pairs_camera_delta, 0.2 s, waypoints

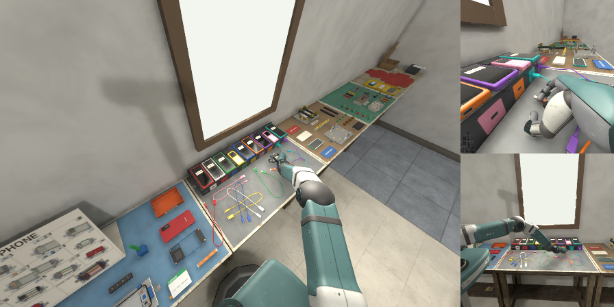R 286 27 1041, -42 6 91, 77 -51 39, 14, tips 18 26 106, 18 68 107, 7 43 74. Base. Head 52 50. Camera 826, 0 -64 -77

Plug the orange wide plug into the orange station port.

position x=-3 y=+6 z=+6 rotation rx=-0.9 ry=-0.4 rz=+0.5 grip=+1 thumb thumb_x=+0 thumb_y=+0 thumb_z=+1 index index_x=-2 index_y=+1 index_z=+1 middle middle_x=+0 middle_y=+1 middle_z=-1 | base forward=+0 left=+0 turn_left=+0.0
